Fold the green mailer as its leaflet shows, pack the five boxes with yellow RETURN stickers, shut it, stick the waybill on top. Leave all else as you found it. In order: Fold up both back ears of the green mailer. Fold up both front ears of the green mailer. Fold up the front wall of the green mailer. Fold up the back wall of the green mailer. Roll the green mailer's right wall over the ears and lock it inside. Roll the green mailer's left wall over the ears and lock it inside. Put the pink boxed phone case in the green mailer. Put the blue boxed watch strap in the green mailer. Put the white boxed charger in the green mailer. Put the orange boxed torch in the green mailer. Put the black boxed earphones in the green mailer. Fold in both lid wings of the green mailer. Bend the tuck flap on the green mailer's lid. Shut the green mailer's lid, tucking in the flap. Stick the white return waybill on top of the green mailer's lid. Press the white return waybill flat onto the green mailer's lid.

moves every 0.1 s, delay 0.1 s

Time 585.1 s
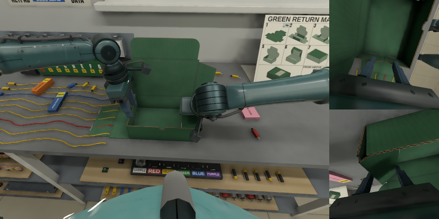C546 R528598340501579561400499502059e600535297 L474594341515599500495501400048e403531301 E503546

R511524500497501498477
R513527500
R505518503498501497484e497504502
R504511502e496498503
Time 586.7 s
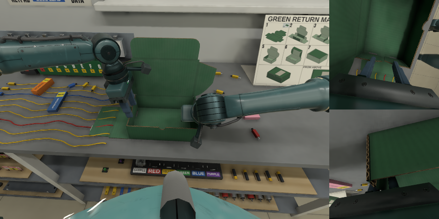C546 R529605340500580560400499502019e600538297 L474594341515599500495501400049e403531301 E503546

R503498502
R503498502
hold
hold
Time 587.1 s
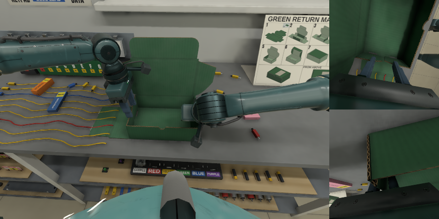C546 R529604340500580560400499502019e600538297 L474594341514599500495501400049e403531301 E503546

hold
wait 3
R503499502
R503498502
R503497503
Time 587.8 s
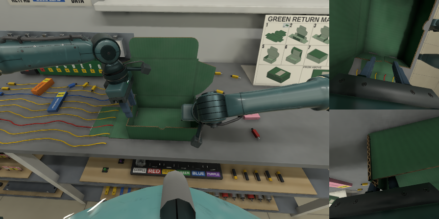C546 R529604340500580560400499502019e600538297 L474594341514599500495501400049e403531301 E503546

hold
hold
hold
hold
R502502502
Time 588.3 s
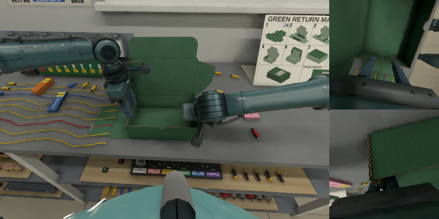C546 R529604340500580560400499502019e600537297 L474594341514599500495501400049e403531301 E503546

R502505502
hold
R502502502
hold
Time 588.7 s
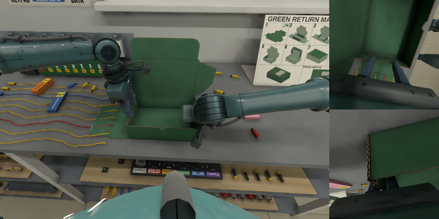C546 R529605340500580560400499502019e600538297 L474594341515599500495501400049e403531301 E503546

R502500502500501499497
hold
R503499502500501499497
hold
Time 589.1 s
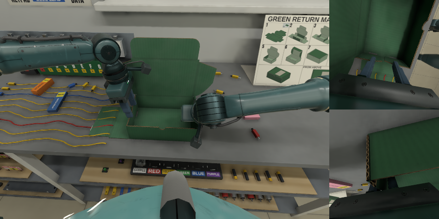C546 R529605340501580560400499502016e600538297 L474594341515599500495501400049e403531301 E503546

R502500503500500499497
hold
R502499502500500499497
hold
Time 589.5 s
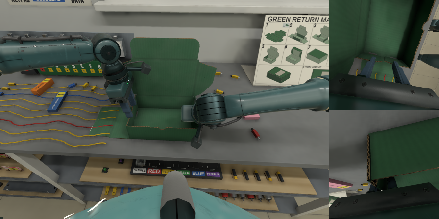C546 R530605340501580560400499502014e600538297 L474594341515599500495501400049e403531301 E503546

R502498502500501499497
R502498502
R501498502499500500497
hold
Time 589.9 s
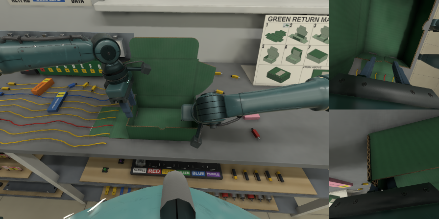C546 R530604340501580560400500503013e600538297 L474594341515599500495501400049e403531301 E503546

R501499502500500500497
hold
R501500502500500499497
hold
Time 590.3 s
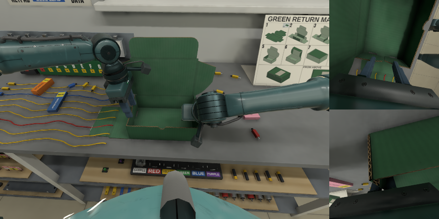C546 R530604340501580560400499503011e600538297 L474594341514599500495501400049e403531301 E503546

hold
hold
hold
hold
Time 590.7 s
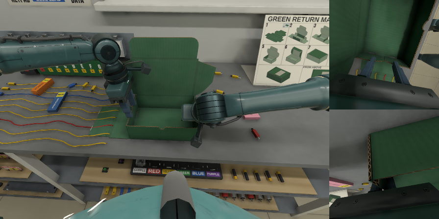C546 R530604340502580560400500503010e600538297 L474594341514599500495501400049e403531301 E503546

hold
R500504502500499500496 L499513497
R500508502500499500509 L499508497
R500511502 L499507497
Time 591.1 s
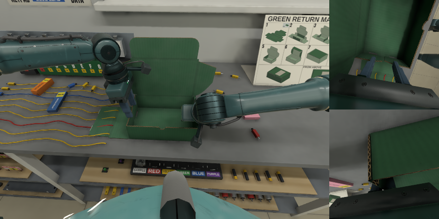C546 R530605340502580560400500503009e600538297 L474594340514599500495500400049e403531301 E503546

R500514501
R501517501499500500509
R501520501
R500520501
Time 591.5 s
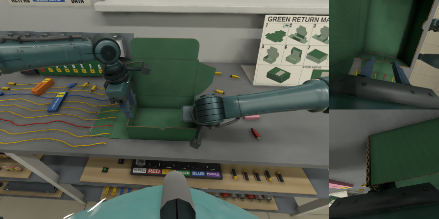C546 R530607340502580560400500504011e600539297 L474594340514599500495501400050e403531301 E503546

R500520501
hold
hold
hold
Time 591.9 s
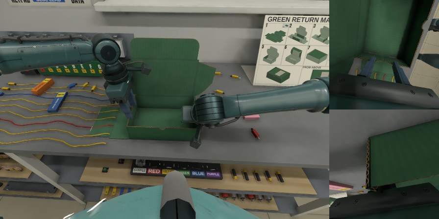C546 R530607340502581558400500504011e600539297 L474594341514599500495501400050e403531301 E503546

hold
R501520502
R502522502
hold
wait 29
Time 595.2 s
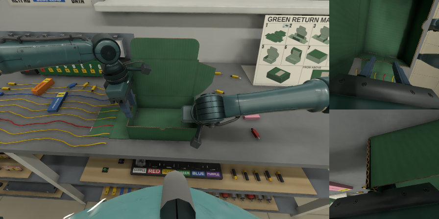C546 R530608340501582557400499503011e600539297 L474594340514599500495501400050e403531301 E503546

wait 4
R502520503
R502514503
R501507503
R500500503
R500496503
R500496502
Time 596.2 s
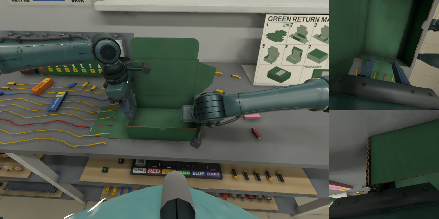C546 R530606340502581558400500503011e600539297 L474594340514599500495500400049e403531300 E503546

hold
R500500501501499500497
hold
R500501501500500500500
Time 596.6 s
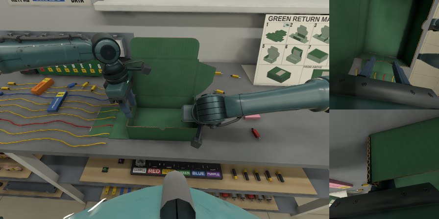C546 R530606340502580560400500503009e600539297 L474594340514599500495500400050e403531300 E503546

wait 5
R499500500
hold
hold
hold
R499500500500499500497
R499499500
hold
R499498500501499501500
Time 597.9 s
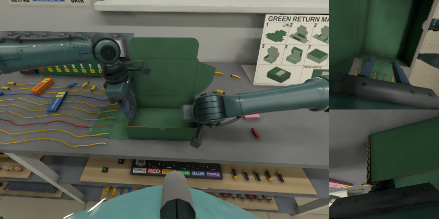C546 R530605340502580560400500503009e600538297 L474594340514599500495500400050e403531300 E503546

hold
R499497501
hold
hold
hold
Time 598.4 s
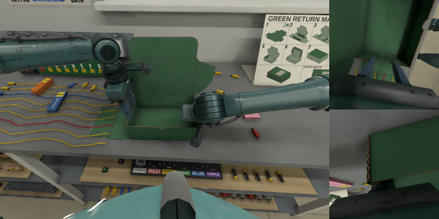C546 R530605340503580560400501503009e599538297 L474594340514599500495500400050e403531300 E503546

R499503500 L500506499
R500506500 L500505499
R500510500
R500512500
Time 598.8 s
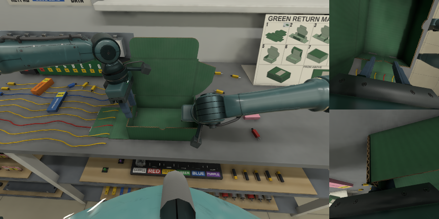C546 R530606340502580560400500503009e600538297 L474594340514599500495500400050e403531300 E503546

R500515500
R500518500
R500521500
R500522500
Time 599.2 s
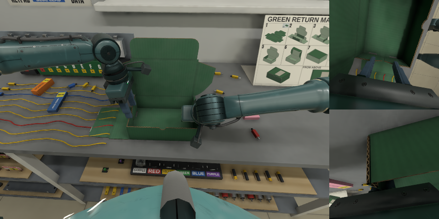C546 R530606341502580561400500503009e600539297 L474594340514599500495501400050e403531301 E503546

R500523500499499500509
hold
R500521500499499500509
hold
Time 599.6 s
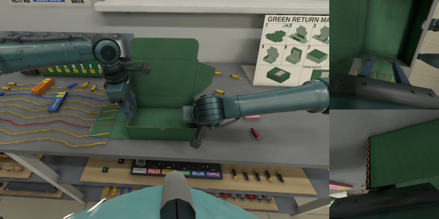C546 R530607341502581559400500503010e600540297 L474594340514599500495500400050e403531301 E503546

R500518501502499500509
hold
hold
hold
hold
hold
hold
hold
hold
hold
hold
hold
R501517501502499500500
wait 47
R500510501501499500490 L500497501
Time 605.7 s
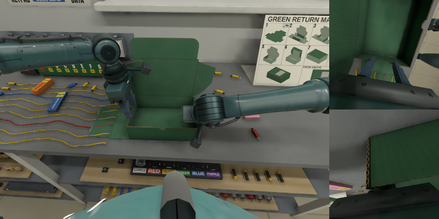C546 R530607341501581559400500503010e600540297 L474594340514599500495500400050e403531301 E503546

R499504501501500500500 L499490500499501501500e500490499
R499502501 L497486500500506501500e500490499
L495488499501513501500e498494498
L492494498500519501500e497499498
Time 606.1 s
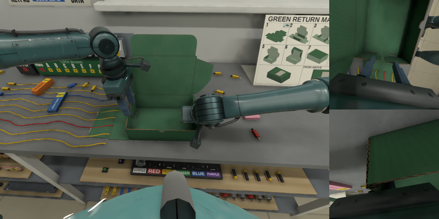C546 R530607340501581559400500502009e600539297 L473590339513599499489500401050e403529300 E503546

L489500498500523502460e497500498
L488504498501525502460
L487507498501527502460
R505503500 L487509498501527502462
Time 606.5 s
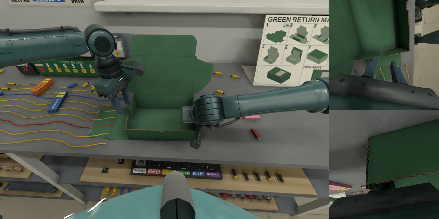C546 R530608340501581559400500502009e600540297 L468590338509599496457500410034e402529299 E503546

R511503500 L487510498501527502500
R517503500 L488510499501527502500
R521503500 L489509500502528502500
R524503499 L488509501502528501500e496501497
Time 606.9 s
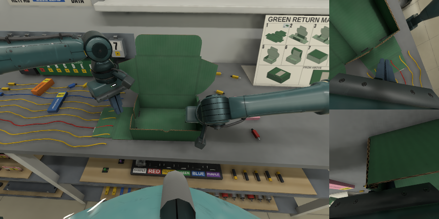C546 R534608340501581559400499503009e603539295 L463594338504600495425500434000e400531298 E503546

R526503499 L488509502502527501500
R526503500 L487510503502527501500
R523503500 L487512503502527501500
R520503500 L486513503502526501500
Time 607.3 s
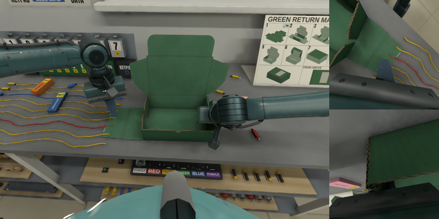C546 R543608340501581559400499503009e610538289 L458598338501600497405500468000e398533296 E503546

R516503500 L487514503502523500500
R513503500 L490515502502518500500
R509503500 L493517501501513500500
R506503500 L496518500500507500500
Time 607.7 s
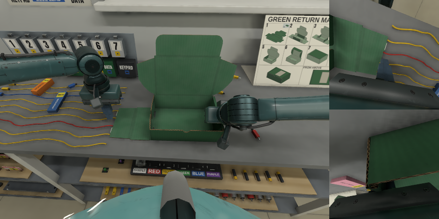C546 R549608340501581559400499503009e615538285 L453604339500600500400500498000e395536294 E503546

L498518501e500504500
L499514501
L500510500
L500506500
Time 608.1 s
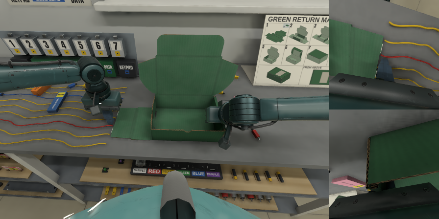C546 R549608340501581559400499503009e616538284 L452610340500600499400500502000e395538294 E503546

hold
L500502500500500500500
hold
L501502501
L504501503500501500500
L508500505500502500500
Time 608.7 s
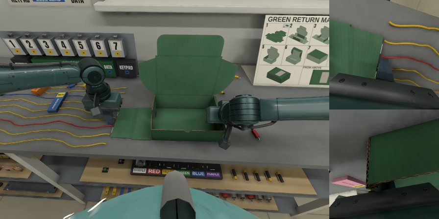C546 R549607340501581559400499503009e616538284 L452611340500600500400500502000e395538295 E503546

L509500505500502500500
L507499502
L505496500
L504492500
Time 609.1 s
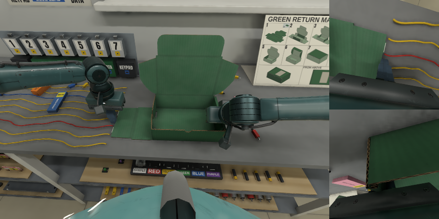C546 R550608340501581558400499503009e616538284 L454611341499600500400499505000e397538296 E503546

L504488500
L506485500
L509481499
L512479499
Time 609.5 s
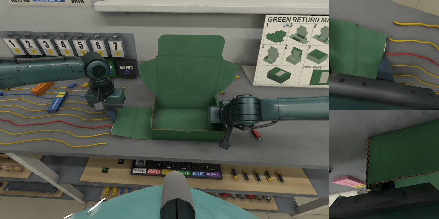C546 R550608340501581558400499503009e616538284 L455606341499600500400499504000e398537297 E503546

L516480499
L520484499
L526489498e516492511
R499502500 L530496498
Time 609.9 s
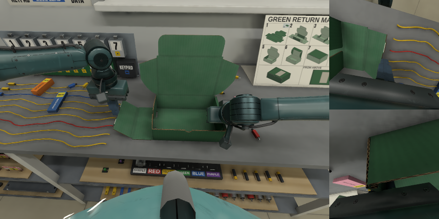C546 R550608340502581558400500503009e616538284 L460598341499600500400499504000e400534298 E503546

L534504497
L531508498
L518511499
L504516499
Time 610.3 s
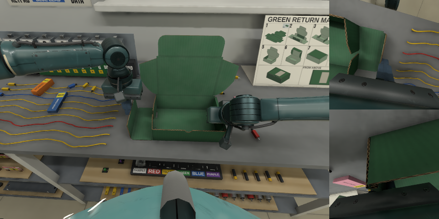C546 R550608340501581558400499503009e616538284 L472598340499600500400499505000e408533304 E503546

L496520500
L494521500
L494521500
L496519500
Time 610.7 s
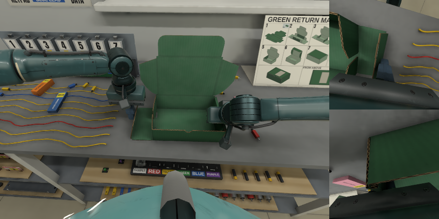C546 R550608340501581558400499503009e616538284 L472605340500600500400500504000e408536304 E503546

L499508499
L501493500e501493500
L505482500
L508477500
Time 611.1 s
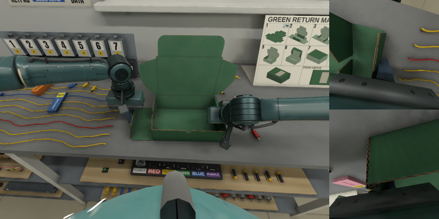C546 R550607340501581558400499503009e616538284 L471608340500600500400500504000e408537304 E503546

L513476499
L517477499
L520480499
L521484499
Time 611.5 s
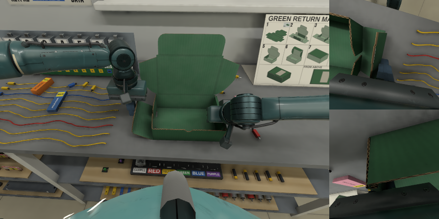C546 R550607340501581558400500503009e616538284 L475598340499600500400499504000e411532305 E503546

L522487499
L521489499501500499522
L518493500505500499500
L514496501510500499534
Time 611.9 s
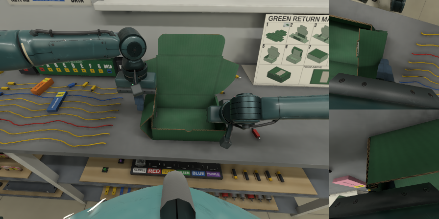C546 R550607340501581558400499503009e616537284 L483591340499600500400499504002e416530307 E503546

L513498503514501499500
L513499504516501499530e502491500
L513500505516500499500
L515500504517500499527
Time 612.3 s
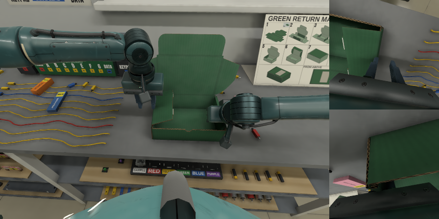C546 R550607340502581558400499504009e616538284 L488590341500598518400499505037e418527308 E503546

L512501505517500499500
L509500505517500499522
L507502505516500499500
L505503504515500499513
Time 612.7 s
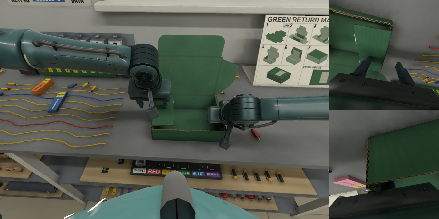C546 R550608340501581558400499503009e616538284 L493590343501591541400499505073e420526308 E503546

L501508504513500499500
L499512503512500499488
L498517502e503509502
L499520501503500500473e503507502
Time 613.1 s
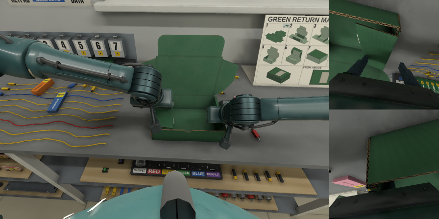C546 R550608340501581558400499503009e616538284 L494593344503581558400500505086e421528309 E503546

L498519501
L495518500499500501475
L492518500
L495514501500499501478
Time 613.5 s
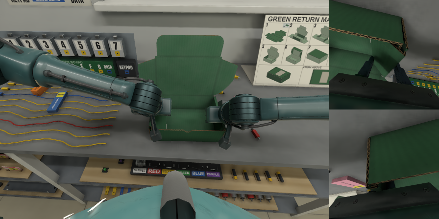C546 R549607340501581558400499502009e616538284 L494600344504580560400500505050e421531309 E503546

L497511501
L496511501499499501484
L496509501
L496507501
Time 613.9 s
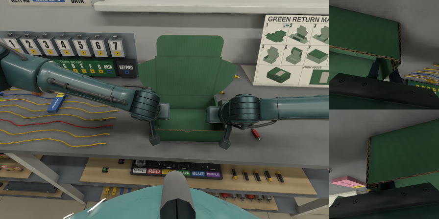C546 R549608340501582558400499502009e616538284 L494604344504580560400501505020e421534310 E503546

hold
hold
hold
hold
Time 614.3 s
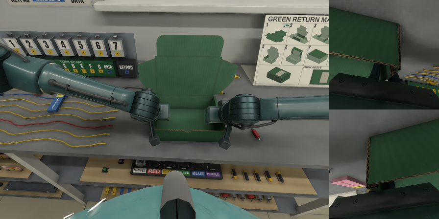C546 R549607340501582558400499502009e616538284 L493605344503580560400501505019e421535310 E503546

hold
hold
hold
L498500500500500501495
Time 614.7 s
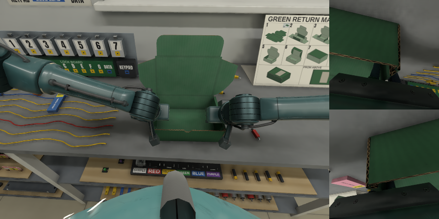C546 R549607340501581558400499502009e616538284 L493605344503580560400501505019e421535310 E503546

L498498501
L498497501500500501495
L498497502500499501495
L498497501
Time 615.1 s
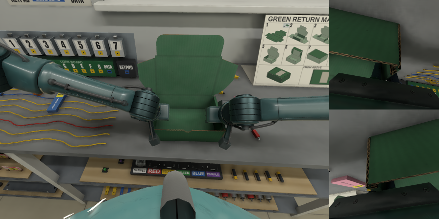C546 R549607340500581559400499502009e616538284 L493604344503580560400500505015e421535309 E503546

L498497501500500501497
hold
L499499500500500500497
L499499500
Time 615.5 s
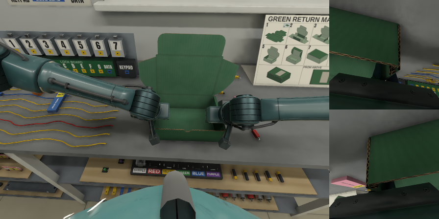C546 R549607340500581559400498503009e616538284 L493604344503580560400500505011e421534309 E503546

L499498500500500500497
L499498500
hold
hold
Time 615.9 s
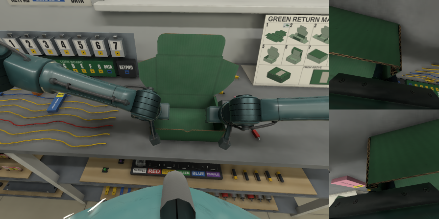C546 R549607340500581559400498503009e616538284 L493604344501580561400499503009e422534310 E503546

L500503500499502499500
L500507500
L500510499
L500513499
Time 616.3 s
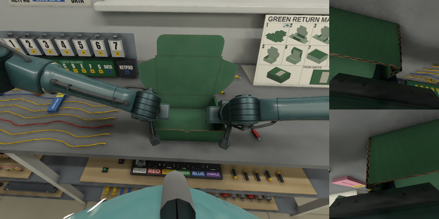C546 R549607340501581559400499503009e616538285 L493605345502580560400499504009e422535310 E503546

L500516499e501507501
L499519499e502507500
L499521499
L499522498
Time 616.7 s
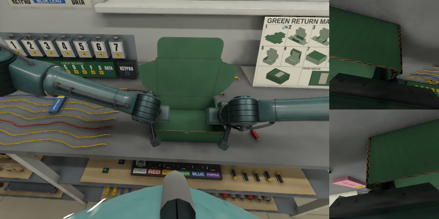C546 R549609340501582558400499504009e615539285 L493607345502579561400500503010e422536310 E503546

hold
hold
hold
R500501501500500500500 L500501501500500500500
